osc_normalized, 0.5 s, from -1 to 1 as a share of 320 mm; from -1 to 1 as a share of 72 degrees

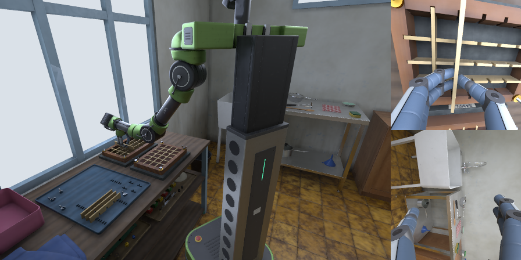R 432 -609 306, 65 -71 -28, 19 -21 96, 126, tips 0 -75 146, 12 74 147, -12 74 147. L 627 423 84, 8 -10 -99, 51 -85 13, 1, tips 0 10 145, 12 -9 146, -12 -9 146. Base. Camera -654 619 721, 79 -46 -40, -51 -86 -1

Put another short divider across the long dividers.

[0.000, 0.000, 0.000, 0.000, 0.000, 0.000, -1.00, 0.000, 0.000, 0.000, 0.000, 0.000, 0.000, 0.000, 0.000, 0.000, 0.000, 0.005, -0.022, -0.008, -0.015, -0.001, 1.00, 0.000, 0.000, 0.000, 0.000, 0.000, 0.000, 0.000, 0.000, 0.000, 0.000, 0.000, 0.000]
